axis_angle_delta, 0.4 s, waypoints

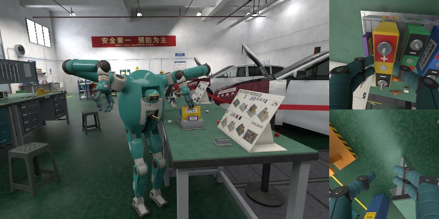R 395 -448 205, 28 -16 -95, -46 84 -28, 31, tips 0 -25 146, 12 24 147, -12 24 147. L 411 155 147, 28 19 -94, -85 50 -15, 31, tips 0 24 145, 12 -24 147, -12 -24 147. Base. Camera 1357 -710 378, -81 55 -19, 56 82 -3

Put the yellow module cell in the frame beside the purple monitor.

right position: 0.0 -0.1 0.1; rotation: 0.31 -0.95 0.03 0.5; gripper: 3.1; thumb: 0.0 0.0 0.0; index: 0.0 0.0 0.0; middle: 0.0 0.1 0.0
left position: 0.8 -0.2 -3.2; rotation: 0.06 1.00 0.01 4.1; gripper: 1.5; thumb: 0.0 -1.9 -0.7; index: 0.0 1.4 -0.5; middle: 0.0 1.4 -0.4
base: 0.0 0.0 0.0
